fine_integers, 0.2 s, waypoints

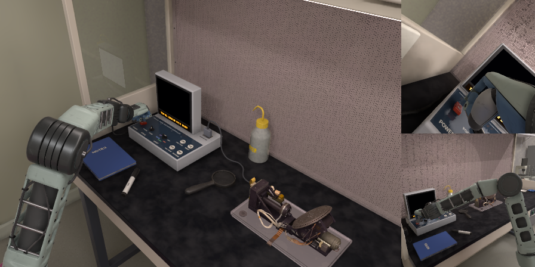R 958 76 80, 45 -2 -89, 89 -4 45, 0, tips 18 37 67, 15 38 104, 5 36 63, -8 34 55, -18 32 50. Camera 63 -787 837, 69 46 -56, 56 -83 1
95800,7633,8028,20001,19122,4571,0,1783,3729,6744,1475,3835,10394,528,3635,6293,-821,3352,5550,-1843,3219,4990

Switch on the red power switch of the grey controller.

95671,6702,10984,20086,19033,4541,0,1776,3739,6709,1475,3935,10394,526,3586,6352,-823,3352,5540,-1841,3219,4982
